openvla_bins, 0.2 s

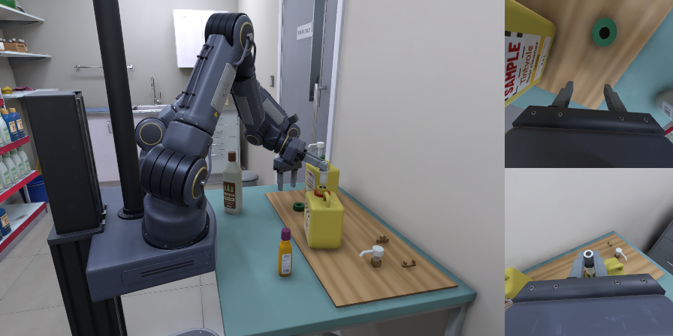R 214 -9 893, 88 46 -8, -25 31 -92, 16. L 140 73 1197, 0 95 32, -82 18 -54, 58. Base. Camera 522, 0 -95 -32

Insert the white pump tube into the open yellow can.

128 138 131 128 128 128 26 128 128 128 128 128 128 135 128 128 128
